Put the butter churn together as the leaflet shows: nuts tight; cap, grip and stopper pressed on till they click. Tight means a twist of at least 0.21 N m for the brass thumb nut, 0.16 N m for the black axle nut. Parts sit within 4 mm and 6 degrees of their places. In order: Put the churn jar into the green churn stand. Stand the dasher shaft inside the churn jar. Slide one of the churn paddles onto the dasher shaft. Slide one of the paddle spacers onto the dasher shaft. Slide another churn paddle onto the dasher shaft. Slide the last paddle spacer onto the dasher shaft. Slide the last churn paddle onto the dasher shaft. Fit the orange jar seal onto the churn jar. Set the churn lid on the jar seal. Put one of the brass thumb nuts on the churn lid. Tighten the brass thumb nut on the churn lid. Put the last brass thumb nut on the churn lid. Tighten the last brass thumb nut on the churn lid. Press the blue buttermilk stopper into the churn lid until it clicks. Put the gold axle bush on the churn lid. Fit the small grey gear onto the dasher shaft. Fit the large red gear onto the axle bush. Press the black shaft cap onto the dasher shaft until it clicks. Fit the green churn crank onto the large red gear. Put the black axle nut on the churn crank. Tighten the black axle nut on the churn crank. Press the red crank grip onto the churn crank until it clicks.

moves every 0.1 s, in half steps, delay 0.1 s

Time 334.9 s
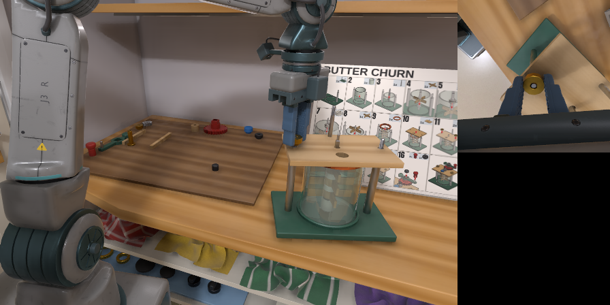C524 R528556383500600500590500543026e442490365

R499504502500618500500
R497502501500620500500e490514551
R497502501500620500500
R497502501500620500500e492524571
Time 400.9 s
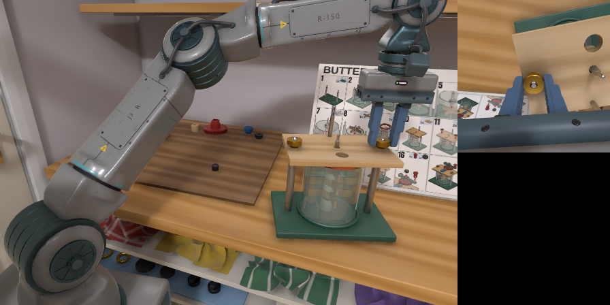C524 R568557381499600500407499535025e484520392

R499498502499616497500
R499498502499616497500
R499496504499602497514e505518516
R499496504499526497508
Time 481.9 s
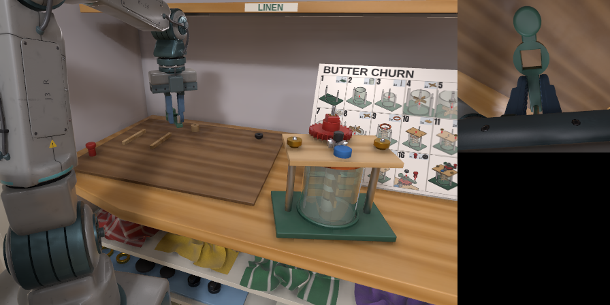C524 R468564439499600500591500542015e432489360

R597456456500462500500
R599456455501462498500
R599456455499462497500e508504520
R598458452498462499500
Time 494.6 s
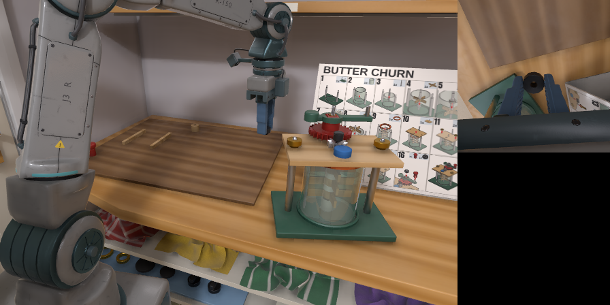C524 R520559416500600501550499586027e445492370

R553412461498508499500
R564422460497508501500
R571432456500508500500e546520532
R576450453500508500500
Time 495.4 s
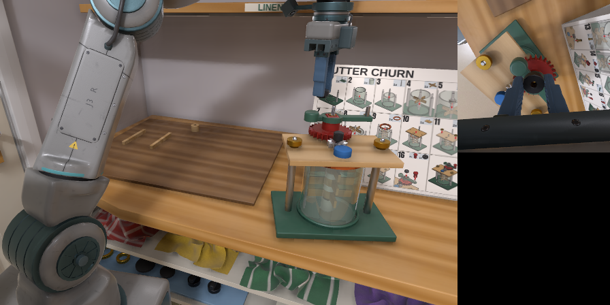C524 R545538399500600500559500581027e462499376

hold
hold
hold
R509502490
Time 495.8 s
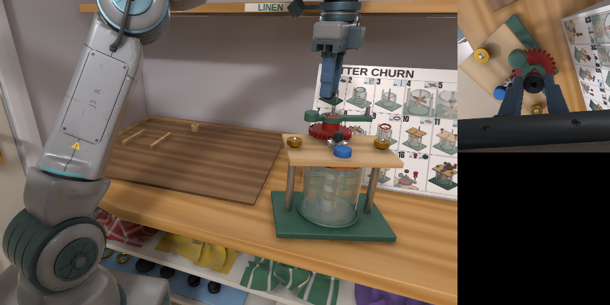C524 R546538398500600500559500581027e463499376

R518506485
R517512487
R508514494
R503514499
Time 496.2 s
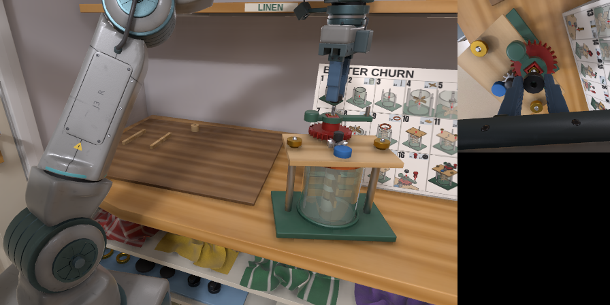C524 R549541396500600500559500581027e465500376

R500516500
R500518500
R500518500
R500512500
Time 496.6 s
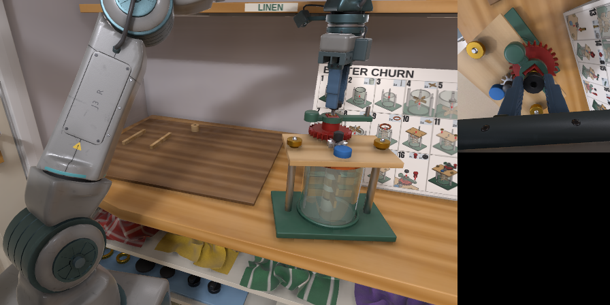C524 R549544396500600500559500581027e464499376

hold
hold
R500500500500544500500
R500500500501586498500
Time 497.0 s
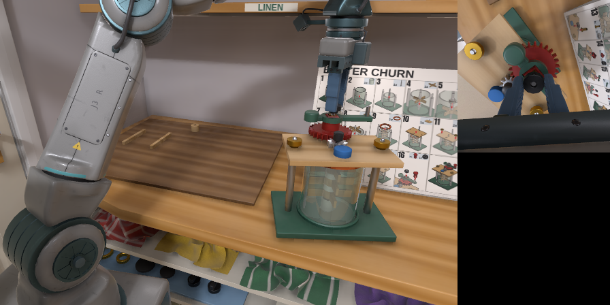C524 R549545396500600500567500574027e464499376

R500500500501608498500e496508526
R500500500500608500500
R500498500498608499500
R500498500501608498500
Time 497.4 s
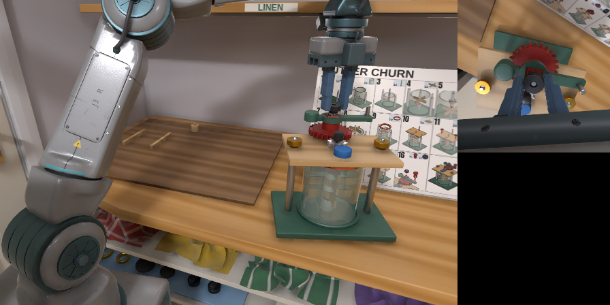C524 R549545396500600500600500507027e464501381

R500498500501610498500
R500498500501610498500e499514529
R500498500500608500500
R500498500499608497500
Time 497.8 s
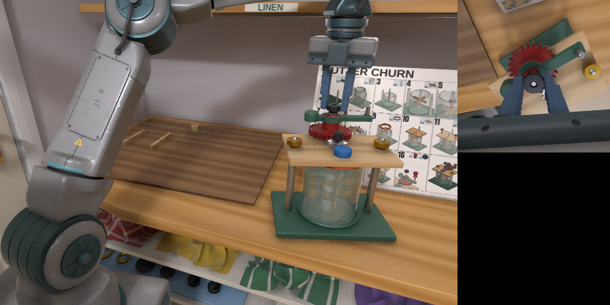C524 R549545396499600500576501435027e463504386

R500498500501608498500
R500498500501610498500e503518530
R500498500500610500500
R500498500500608500500
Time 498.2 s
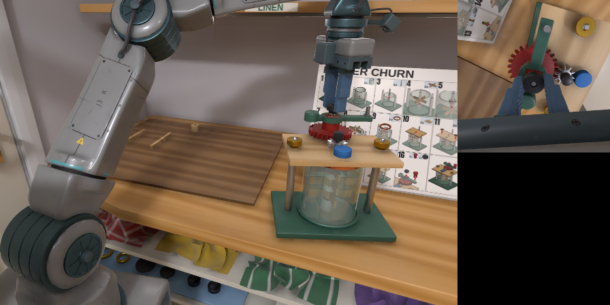C524 R549545396500600500509500400027e464507392

R500498500501608498500e507522530
R500498500501610498500
R500498500501610498500
R500496500501608498500
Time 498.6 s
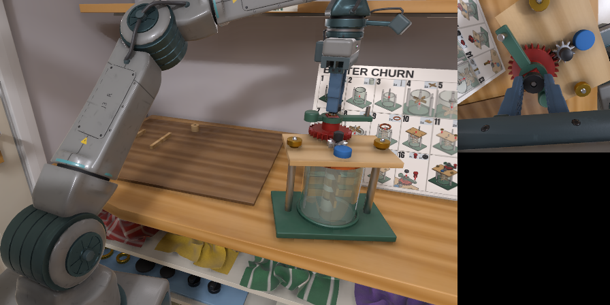C524 R549545396500600500429500429027e465512398

R500496500501608498500e504510512
R500496500500594500514e499496497
R500498500500520500506
R500498500500440500500
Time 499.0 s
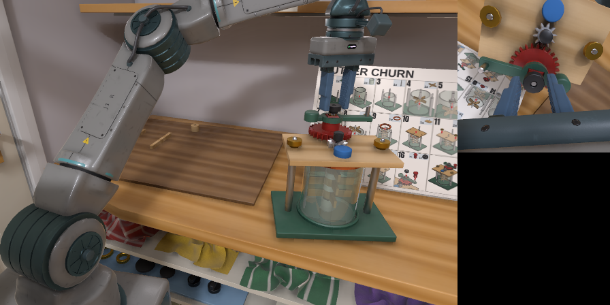C524 R549545396500600500409500459033e465512398

R500500500500394500500
R501500498500386500500
R501500498500384500500
R500500500500384500500e497482472
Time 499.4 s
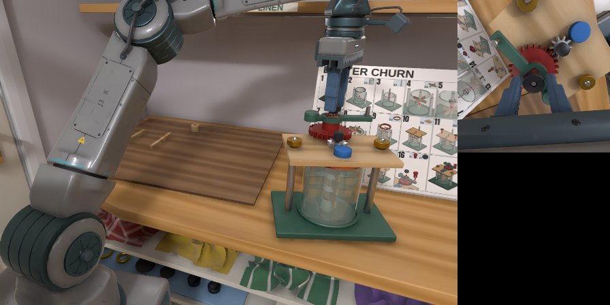C524 R549545396500600500466500406033e464506391

R500500500500384500500
R500500500500386500500
R501500498499386502500
R500500500497386501500e501488477
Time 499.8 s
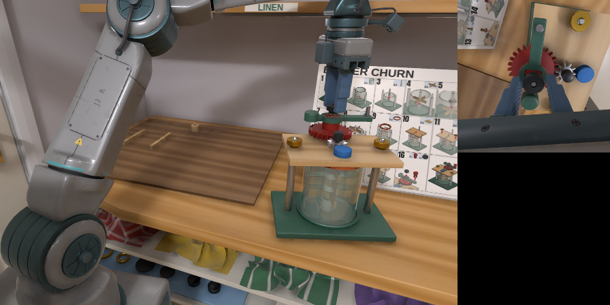C524 R549545396499600500546500411033e463503385

R502500501498386499500
R500500500500384500500
R499500497499384502500
R500500500499386502500e502492482
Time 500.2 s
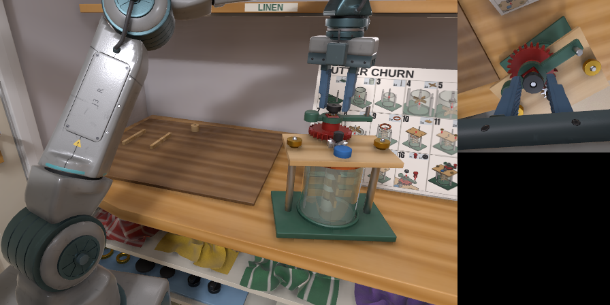C524 R549545396500600500596500473033e464500380

R499500502500386500500
R500498500500386500500
R501498498500384500500
R502500501500384500500
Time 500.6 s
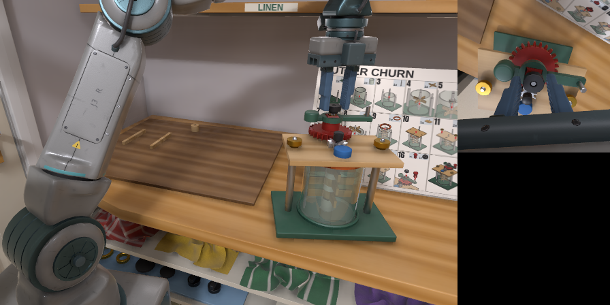C524 R549544396500600500586500552033e464499375

R499500502499386502500
R500500500499386502500e504500489
R500500500500386500500
R500500500500400500484
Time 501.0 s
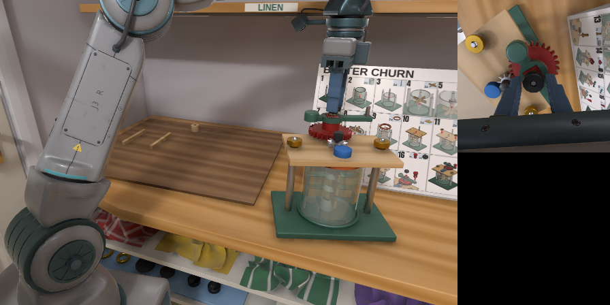C524 R549545396500600500531500595033e465498372

R501500498500476500500
R500502500500558500500
R500502500501606498500
R500502500501616498500
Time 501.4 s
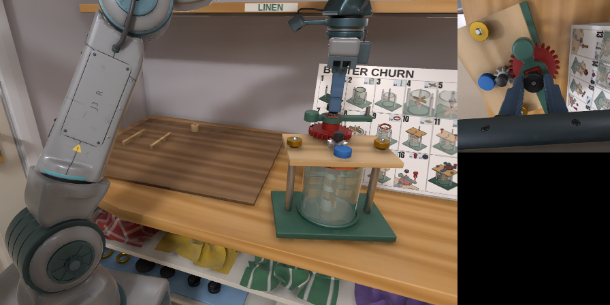C524 R549544396500600500548500588025e465498372

R500502500500616500500e496508524
R500500500500616500500
R500500500501616498500
R500500500501616498500
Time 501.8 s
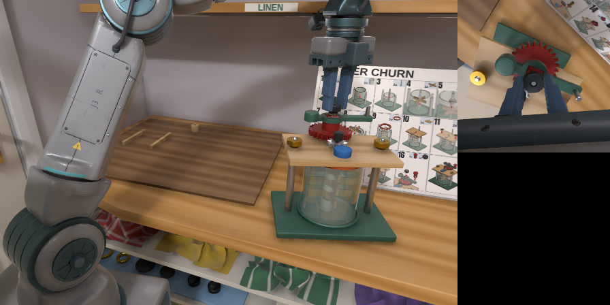C524 R549545396500600500599500514025e464499377

R502500501501616498500
R502500501501614498500e496510526
R502500501501614498500
R502500501499616497500
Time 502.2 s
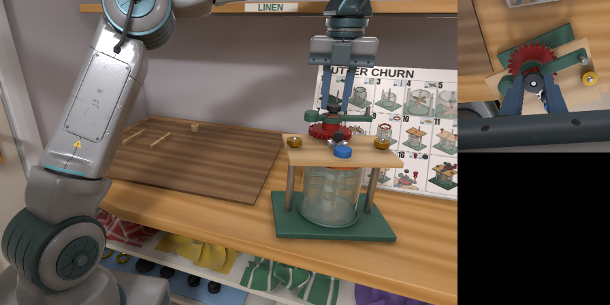C524 R549545396499600500584501446025e464501381

R502500501499616497500
R502500501499616497500e497514528
R502500501499614497500
R502500501499614497500
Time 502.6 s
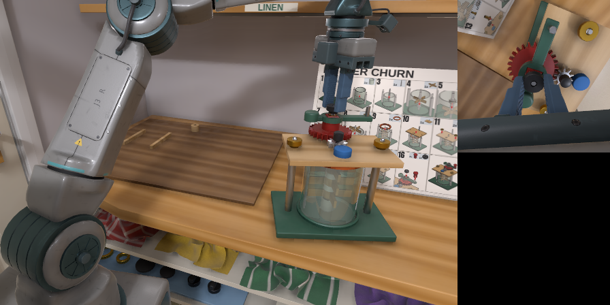C524 R549545396499600500507500400025e464504386

R502500501499616497500e498518533
R502498501499616497500
R502498501499616497500
R503498499499614497500e502524532
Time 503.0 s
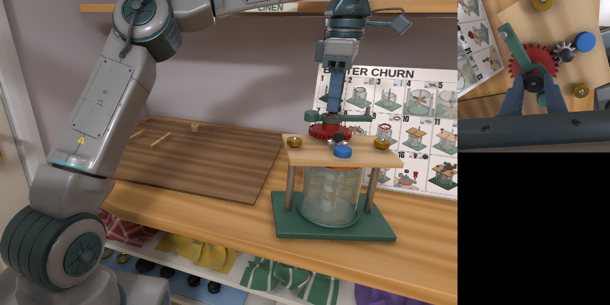C524 R549545396499600501440500420025e464507392

R501498498499614497500
R501498498499608497500
R501498498499570497500
R501498498498528499500
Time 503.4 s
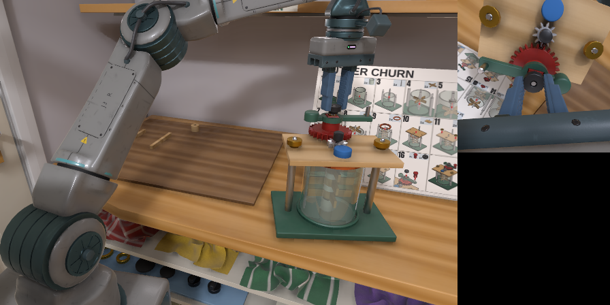C524 R549545396500600500402500479025e465512398

hold
R500498500500500500500
R500498500500492500515
R501498498500454500508e499494491
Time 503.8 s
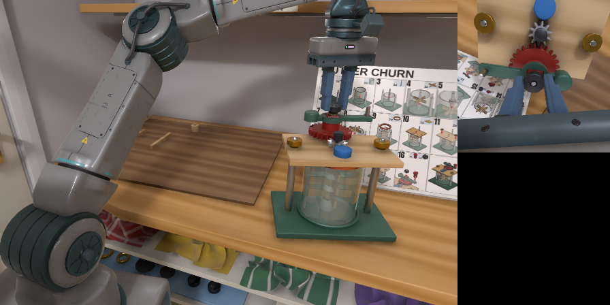C524 R549545396500600500403500475040e465512398

R501498498500414500500
R500500500500390500500
R500500500500386500500e494478473
R500500500499384502500
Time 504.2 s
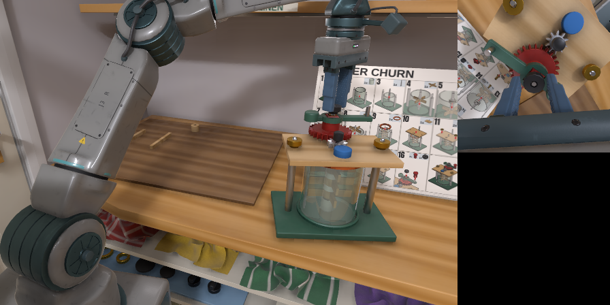C524 R549545396500600500447500415033e464508393

R500502500497384501500
R500500500500384500500
R498500499500386500500e498484474
R501500498500386500500
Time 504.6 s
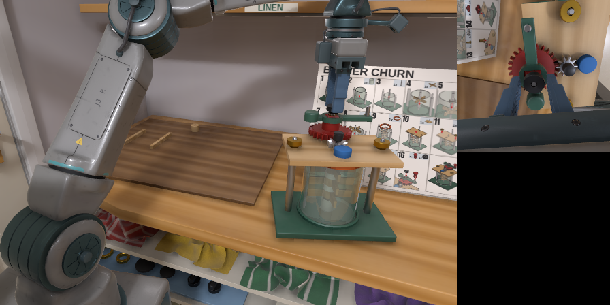C524 R549545395500600500527500404033e463504386

R500500500499386502500
R500498500499386502500
R500500500500384500500
R500500500500384500500e500490481
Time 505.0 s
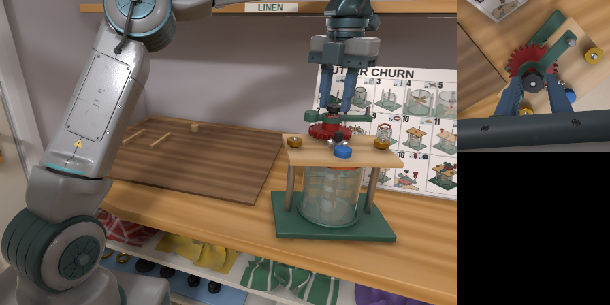C524 R549545396500600500583500445033e464501381

R501500498500386500500
R502500501500386500500
R500500500500386500500
R498498499498384499500
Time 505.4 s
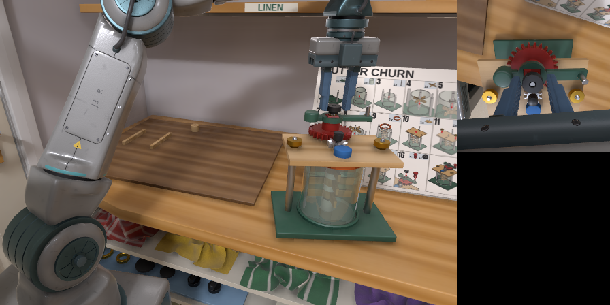C524 R549545395500600500597500523033e464499376

R499500502498384499500
R500500500499386502500
R501500498499386502500e504498489
R502500501500386500500
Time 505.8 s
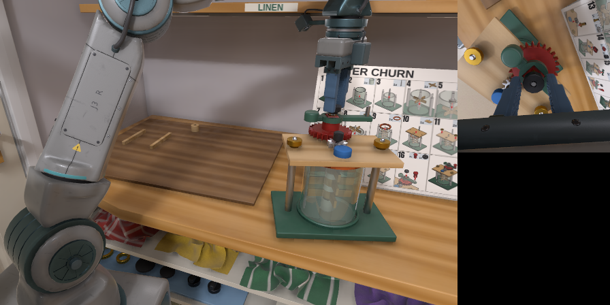C524 R549545395500600500550500587033e465498373

R499500502500400500484
R500500500500476500500
R500500500500558500500
R500500500500606500500
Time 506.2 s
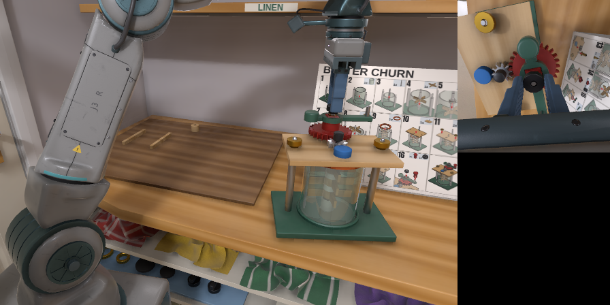C524 R549545396500600500530500595027e465498372

R500500500501616498500
R500500500501616498500e495506522
R500500500501614498500
R500500500501614498500
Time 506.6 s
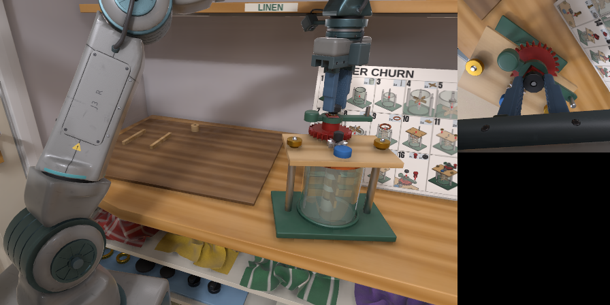C524 R549545396500600500590500543027e464499376

R500500500501616498500
R502500501501616498500
R502500501501616498500e498510527
R502500501501614498500
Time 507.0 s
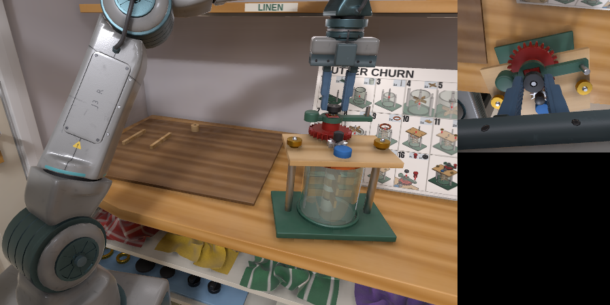C524 R549545396499600500593501463027e464501380

R502500501501614498500
R502500501501614498500
R502500501499616497500e496514530
R502500501499616497500
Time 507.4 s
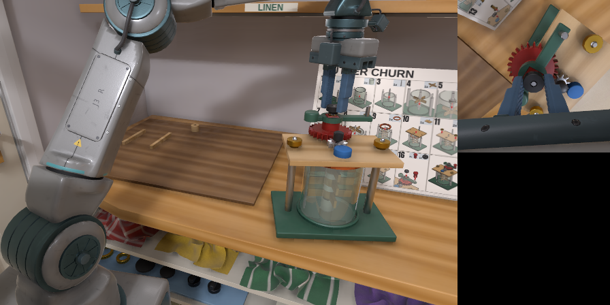C524 R549545396499600500537501407027e463503385

R502498501499616497500
R502498501501616498500e500518532
R502498501501614498500
R502498501499614497500
